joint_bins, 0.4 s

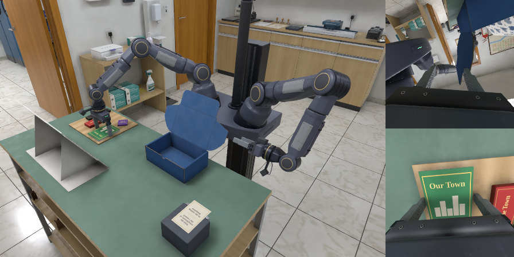R joints 25 52 -8 66 -13 53 -23, 537 -467 23, 0 1 -100, 3 -100 0, 110. L joints 61 44 13 114 31 83 -5, 285 220 141, 0 -100 -1, 90 0 43, 64. Torso joints 576. Base. Camera 1112 664 770, -64 -55 -53, -66 76 0

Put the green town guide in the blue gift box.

128 128 128 128 128 128 128 218 128 128 128 128 128 128 128 149 128 128 128 128
